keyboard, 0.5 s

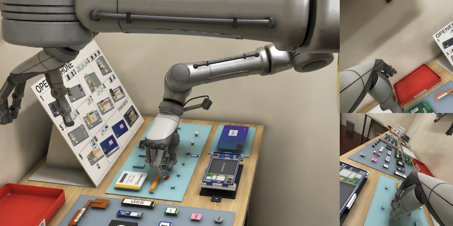R -25 712 1276, 3 100 -6, -52 -3 -85, 5, tips 17 35 122, 18 66 124, 7 47 80, -11 43 71. L -257 425 988, 0 100 0, 97 0 -23, 104, tips 9 10 133, 25 -112 135, 6 -113 135, -11 -113 131. Base. Camera 736, -1 39 92, 100 2 0

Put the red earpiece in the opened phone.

R> a1 f8 w1
